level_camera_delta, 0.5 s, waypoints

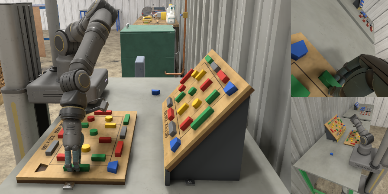R -180 401 597, -1 100 1, -1 1 -100, 10, tips 13 28 104, 18 50 105, 4 50 104. Base. Camera 433, 0 34 94, 100 1 0

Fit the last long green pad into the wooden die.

R501498500501500500504t500499500i500503500m500502500 B500500500
